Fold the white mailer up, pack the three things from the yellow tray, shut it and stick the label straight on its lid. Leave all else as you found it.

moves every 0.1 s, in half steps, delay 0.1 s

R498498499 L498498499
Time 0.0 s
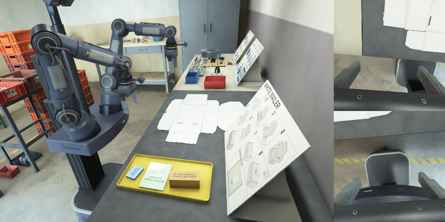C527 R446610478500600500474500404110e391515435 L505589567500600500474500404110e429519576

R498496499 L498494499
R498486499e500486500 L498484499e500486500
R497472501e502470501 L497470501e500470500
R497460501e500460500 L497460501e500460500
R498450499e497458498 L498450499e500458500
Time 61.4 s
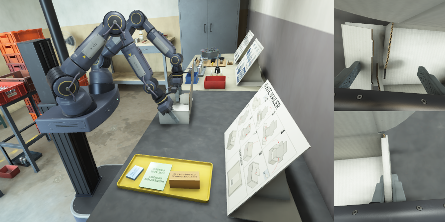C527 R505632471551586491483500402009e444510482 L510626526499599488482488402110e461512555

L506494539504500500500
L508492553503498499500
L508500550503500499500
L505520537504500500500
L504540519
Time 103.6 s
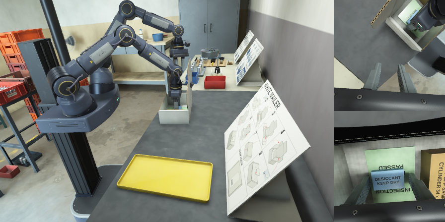C527 R507632508500600500483500401073e449522490 L518587552498596473408488463031e448500572

R497418498500500500460 L556472472454558482500
R494400491501498498460 L555472471454556482500
R491390480502494497460 L549478468457552482500
R488396456507474490500 L527506462473532490500
R485414428510454485500 L502536461491510496500
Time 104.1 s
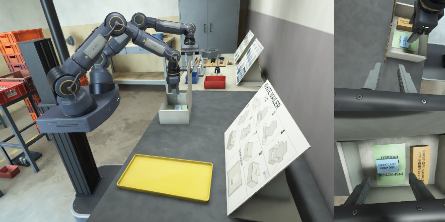C527 R506607505503600502488502401070e439504481 L533581544490580440401499516031e462520578

R484428406516440479469 L491544456
R484436396518434476500 L491540463500500500485
R483440394519430474500 L495528475
R483442398518426476500 L496514488501500498469
R487440394517424473500 L496506495
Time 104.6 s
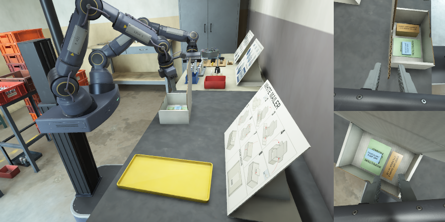C527 R502591483516597521540513409033e430490452 L532591536488578439402499518031e463521577

R500440400518424471500
R540446431519428474500
R578452460518430476500
R585468486517436478500e577564476
R571480505515446481500
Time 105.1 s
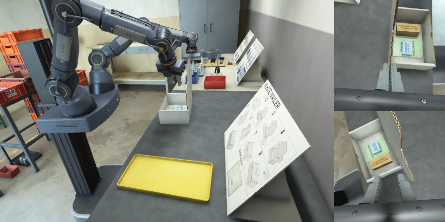C527 R511575461514585550593506463032e432497424 L531592535489579439402500518002e463521577

R542490542508468488500 L499500502500498500500
R524496570503488495480
R511498583
R509500575
R506500554499502497500
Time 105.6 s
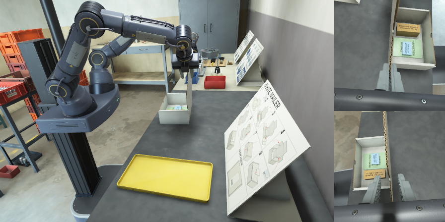C527 R521573475509582557599501483032e441503430 L531592535489579439402499518002e463521577

R502500530498500492500
R495498511496500476500
R490500505492500457500
R486502503490500439500
R483504504488500423500
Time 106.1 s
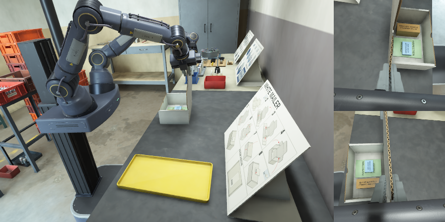C527 R521573481524581554597483483012e436498430 L531592535488579439402499518002e463521577

R482508502488500419500
R483514501486500419500
R487518499483502423500
R488516500485502421500
R490512501490500424500
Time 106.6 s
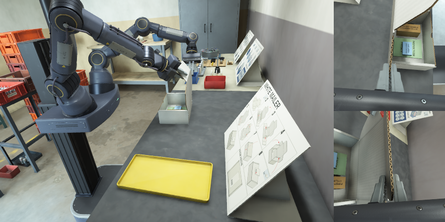C527 R518576481577547544556417491012e429503411 L531592535489579439402500518002e463521577

R492512502491498432528
R478516505494500453500
R460522507e528544487
R451528509502500501500
R455534507505500515500
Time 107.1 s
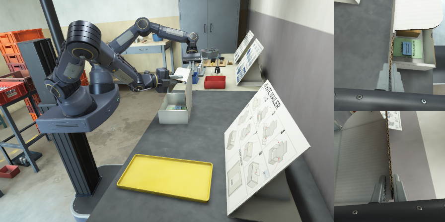C527 R512580482589515542518402497026e438517405 L531592535489579439402500518002e463521577

R470540507505498529500
R483542504507498545500
R497540501508498553500
R508536498510498559500
R515524495510500559500
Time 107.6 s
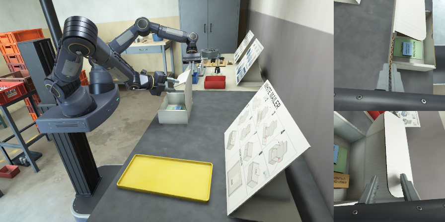C527 R507589483579542545551414491041e434510407 L531592535489579439402500517002e463521577

R514514497509500556500
R506502494508500546500
R497496491508500539500
R483482479507500533500
R467466469507500530500
